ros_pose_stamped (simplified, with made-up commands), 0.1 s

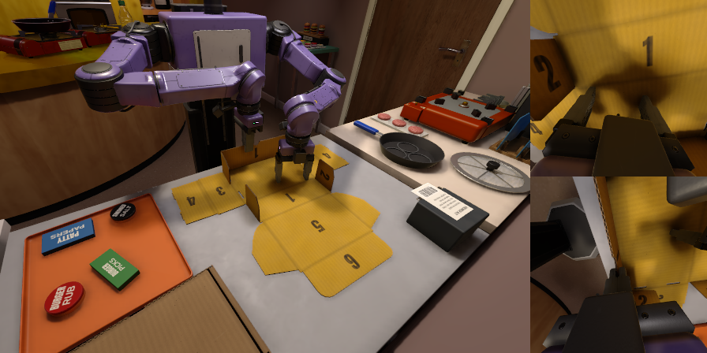R 384 -36 70, -3 0 -100, 100 3 -3, 4. L 520 51 15, 0 0 -100, -31 -95 0, 80. Base. Camera 981 -323 467, -68 40 -62, 49 87 4
right_pose: {position: {x: 0.3843, y: -0.0364, z: 0.0703}, orientation: {x: -0.697, y: -0.717, z: 0.009, w: 0.012}}
right_gripper: {position: 0.0038}
left_pose: {position: {x: 0.5200, y: 0.0513, z: 0.0149}, orientation: {x: 0.987, y: -0.158, z: 0.002, w: 0.000}}
left_gripper: {position: 0.0801}
base: {forward: 0.0000, left: 0.0000, turn_left: 0.000}

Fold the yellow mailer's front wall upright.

right_pose: {position: {x: 0.3859, y: -0.0367, z: 0.0686}, orientation: {x: -0.697, y: -0.716, z: 0.010, w: 0.013}}
right_gripper: {position: 0.0004}
left_pose: {position: {x: 0.5192, y: 0.0505, z: 0.0069}, orientation: {x: 0.987, y: -0.161, z: -0.002, w: 0.002}}
left_gripper: {position: 0.0800}
